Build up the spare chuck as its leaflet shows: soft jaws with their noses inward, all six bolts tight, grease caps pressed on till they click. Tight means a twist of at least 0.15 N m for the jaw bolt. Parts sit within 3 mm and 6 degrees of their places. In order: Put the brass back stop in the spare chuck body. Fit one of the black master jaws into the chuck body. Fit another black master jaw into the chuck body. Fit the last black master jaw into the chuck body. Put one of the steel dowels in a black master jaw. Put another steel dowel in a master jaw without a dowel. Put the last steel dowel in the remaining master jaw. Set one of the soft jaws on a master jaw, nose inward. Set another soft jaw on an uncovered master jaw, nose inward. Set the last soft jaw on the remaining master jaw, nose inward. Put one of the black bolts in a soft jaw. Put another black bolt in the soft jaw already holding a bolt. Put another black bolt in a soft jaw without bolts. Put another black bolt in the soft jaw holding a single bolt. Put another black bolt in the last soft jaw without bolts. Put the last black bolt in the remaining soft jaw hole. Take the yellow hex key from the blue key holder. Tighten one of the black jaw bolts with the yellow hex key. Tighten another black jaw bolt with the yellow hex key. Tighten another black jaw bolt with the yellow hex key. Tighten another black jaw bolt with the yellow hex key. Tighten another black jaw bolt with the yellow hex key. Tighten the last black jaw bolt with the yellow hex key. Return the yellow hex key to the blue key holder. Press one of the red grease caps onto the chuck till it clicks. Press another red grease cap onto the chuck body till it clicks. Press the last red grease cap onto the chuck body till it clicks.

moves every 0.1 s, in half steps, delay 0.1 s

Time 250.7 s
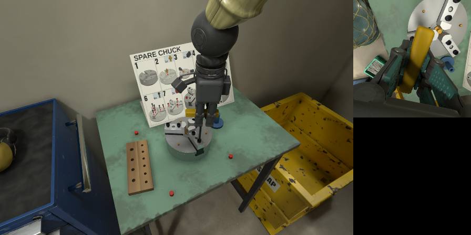C545 R516592338500600501503499600016e561436283

R500498504500390500500e587516568
R496500506497386499500
R494500505497386499500
R493498503500386500500e584538576
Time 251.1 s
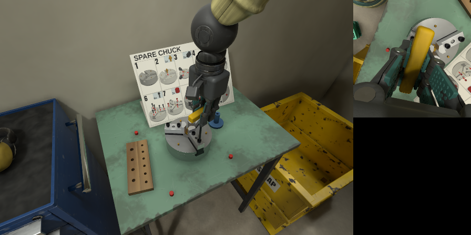C545 R516591340500600499430500571016e577439294

R492498502500384500500e584544576
R492500502500384500500e576550573
R491502500500384500500e571554571
R492498497502384499500e566556566
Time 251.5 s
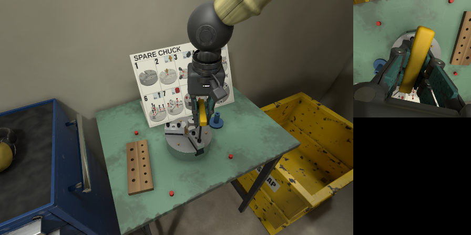C545 R514591340500600498400500491016e594448310

R493498494502384499500
R495500494500384500500e551560558
R495500494499386498500e548560555
R497500493500384500500e543558549
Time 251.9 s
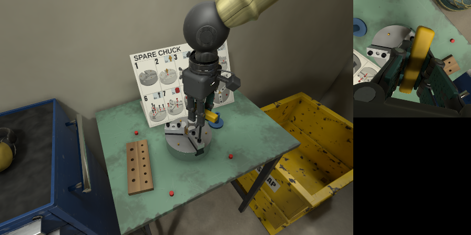C545 R513591339501600499443499418016e607460323

R497500493500384500500e537556542
R498500490502384499500e534554539
R500500491502386499500e532552536
R504500494500388500500e531548529
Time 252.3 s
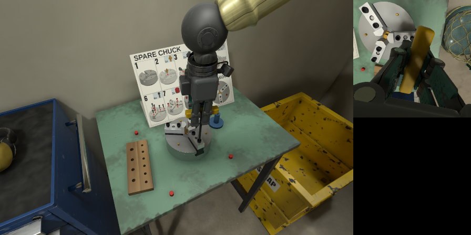C545 R512591337502600500527499404016e615472333

R504500494500390500500e530546526
R506500493502390499500
R506500495502390499500e525542521
R505500497502392499500e525544521
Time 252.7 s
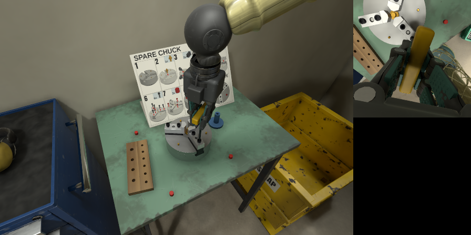C545 R513591336501600501590499456016e622482339

R506500499500394500500
R507500501499396498500e523540516
R505498502501402497500
R503498501502438499500
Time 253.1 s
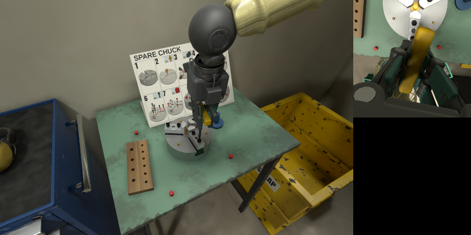C545 R515591336501600500594499533016e627491343

R499500498500478500500
R499500498
hold
hold
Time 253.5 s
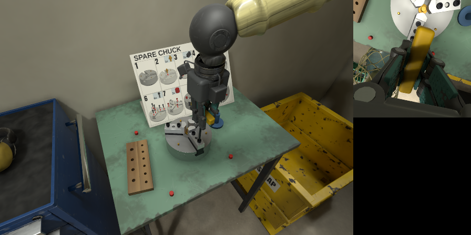C545 R515591336501600501587499550016e628493344

R501502497
R501506497
R499510498
R497510499500506500500
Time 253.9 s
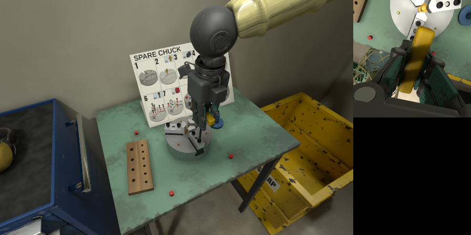C545 R515592336501600501587499550016e628493344

R496506500500542500500e491494500
R495504498500582500500
R493502499500602500500e477468489
R491500500500606500500
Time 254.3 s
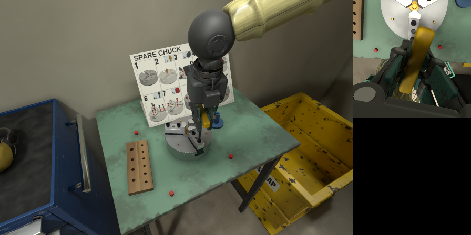C545 R514593336501600500599499511016e626491343

R492500502500606500500e473460484
R492500502501608502500e474462483
R493500503501608502500e475460481
R494500505501610502500e474458477
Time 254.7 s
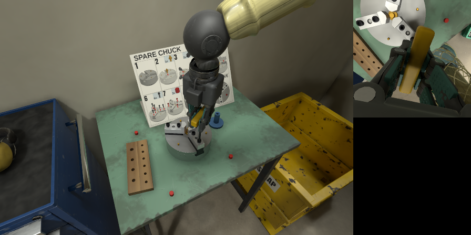C545 R513594337502600500576499435016e621483340

R494500507500612500500e470456474
R495500509500612500500e469452471
R497500508501612502500e470450468
R499500507503614501500
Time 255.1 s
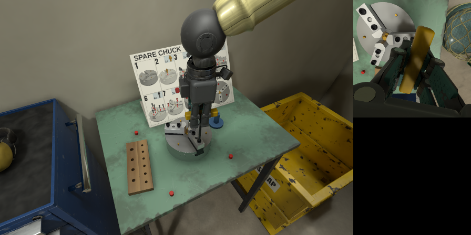C545 R512594338502600498503498400016e614474335

R502500508501616502500e462444456
R503500507501620502500e460446452
R505500506500620500500e453442447
R506500504500618500500e444440442
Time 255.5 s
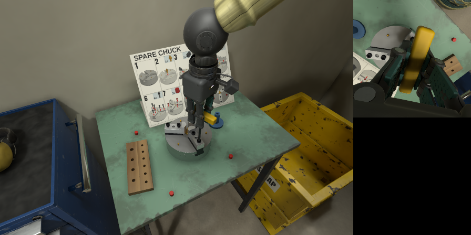C545 R513594340500600498424499435016e607462326

R505500502502618499500
R506500499502618499500e428440432
R506500499502618499500
R508500498500618500500
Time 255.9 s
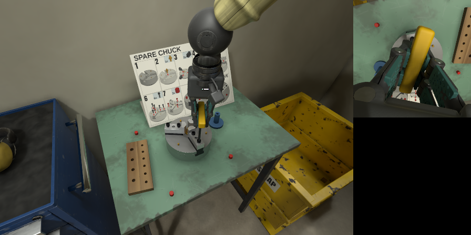C545 R514594340499600499402499518016e595450313

R507500497500618500500e418460428
R506500493502618499500e415466427
R503500492501618497500
R503502492501616497500
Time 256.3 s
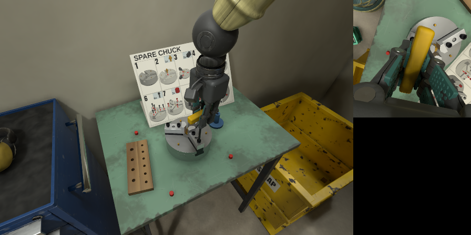C545 R516594339498600500453500588016e578440298

R501500493501602497500
R500490496502554499500
R500484500502494499500e515494495
R502486504500436500500e563504535
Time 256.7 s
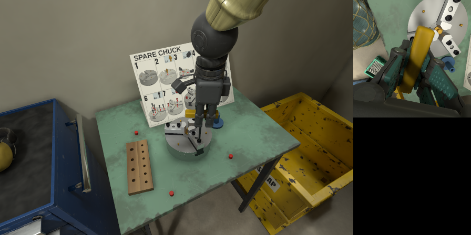C545 R516592338500600501506499600016e562437284

R503496505500400500500e583514560
R498500505499386498500
R494500505499384498500
R493498503499384498500e587540577
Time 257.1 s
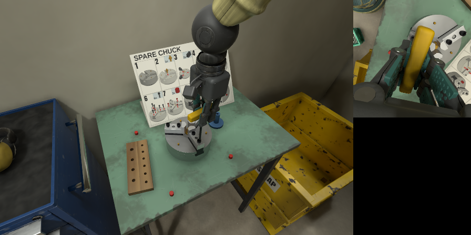C545 R516591339500600500438500578016e577439295

R493500503500386500500e587546578
R493500503500386500500e579552574
R492500502500384500500e571556571
R490498498500384500500e564558567
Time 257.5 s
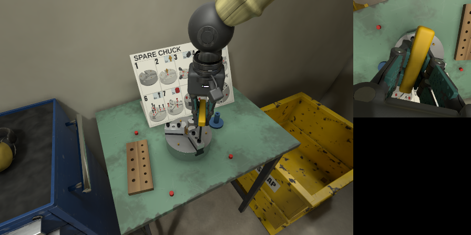C545 R514591340500600499400500502016e595448311

R491498495500384500500e557558561
R495500494502384499500e549560557
R495502494502384499500e544560552
R495500494500386500500e537558547
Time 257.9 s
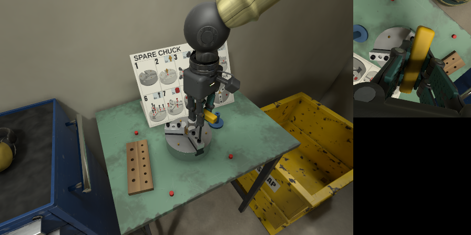C545 R513591339501600499435500424016e608461324

R496500491499386498500e536556543
R498500492501386497500e531552538
R500500491502388499500e529548533
R503498492500390500500e529546528
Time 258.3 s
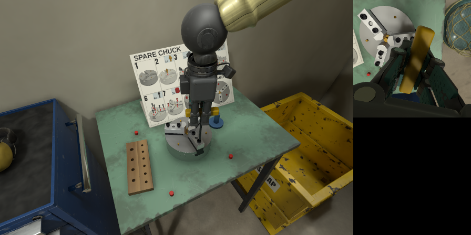C545 R512591338502600499515499401016e615473334

R503500492500390500500
R504502494500392500500e524544524
R505500496502394499500
R507500497502394499500e525542519
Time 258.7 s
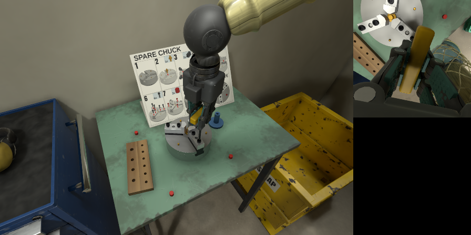C545 R513591336501600500583499444016e621482339

R507498497501394497500e525542519
R506500499501394497500e521540517
R505500502500394500500
R504500500500410500500
